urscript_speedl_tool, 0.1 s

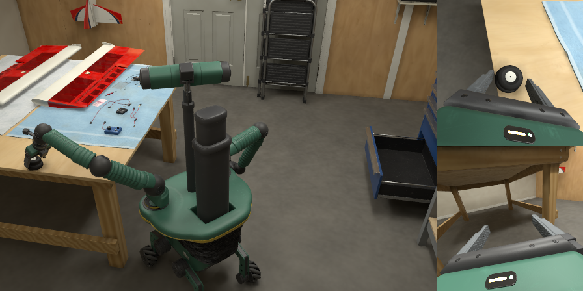R -101 1525 2154, -86 7 50, 49 -7 87, 110. L -900 1168 1644, -46 83 32, 57 0 82, 84. Base. Camera 1805, 0 55 83, 100 0 0

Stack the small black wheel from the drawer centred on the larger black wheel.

speedl(in_tool([0.000, 0.000, 0.000, 0.00, 0.00, 0.00]), a=5) # right
rq_move(0) # right
speedl(in_tool([0.000, 0.000, 0.000, 0.00, 0.00, 0.00]), a=5) # left
rq_move(43) # left
set_base([0.000, 0.000, 0.00])
